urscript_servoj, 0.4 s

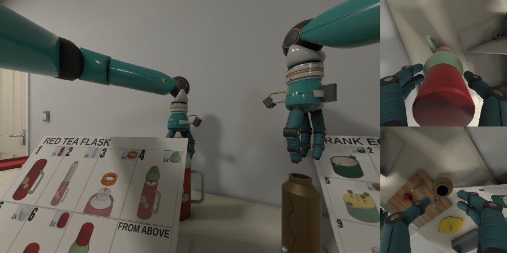R joints 102 12 -54 48 78 -105 72, 535 56 236, 0 0 -100, 95 -31 0, 52, tips 0 -35 146, 12 34 146, -12 34 146. L joints 96 81 -87 92 -75 83 -146, 477 370 188, -1 -1 -100, -100 -8 1, 78, tips 0 48 145, 12 -47 147, -12 -47 146. Torso joints 483. Base. Head 41 0. Camera 176 59 292, 75 66 0, 66 -75 0
servoj([1.7743, 0.2144, -0.9341, 0.8321, 1.3623, -1.8345, 1.2646]) # right
rq_move(150) # right
set_thumb([0.000, -0.035, 0.146]) # right
set_index([0.012, 0.034, 0.146]) # right
set_middle([-0.012, 0.034, 0.146]) # right
servoj([1.6792, 1.4149, -1.5244, 1.6104, -1.3148, 1.4466, -2.5418]) # left
rq_move(97) # left
set_thumb([0.000, 0.048, 0.145]) # left
set_index([0.012, -0.047, 0.147]) # left
set_middle([-0.012, -0.047, 0.146]) # left
set_torso([0.483])
set_base([0.000, 0.000, 0.0000])
set_head([0.7152, 0.0015])

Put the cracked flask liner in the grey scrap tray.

servoj([1.6893, 1.4176, -1.5177, 1.6068, -1.3093, 1.4627, -2.5424]) # left
rq_move(72) # left
set_thumb([0.000, 0.055, 0.145]) # left
set_index([0.012, -0.054, 0.146]) # left
set_middle([-0.012, -0.054, 0.146]) # left
set_head([0.7152, 0.0001])
